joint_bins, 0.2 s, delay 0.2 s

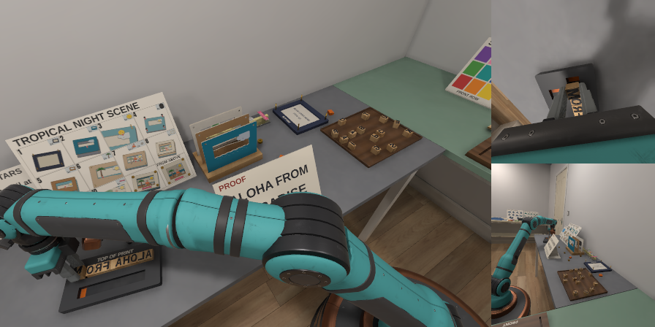R joints -45 37 60 9 87 155, 693 682 42, -16 6 -98, 92 -36 -18, 24. Base. Camera 253 432 632, 57 -37 -73, -59 -80 -6

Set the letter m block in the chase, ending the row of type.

124 124 136 113 117 133 0 128 128 128
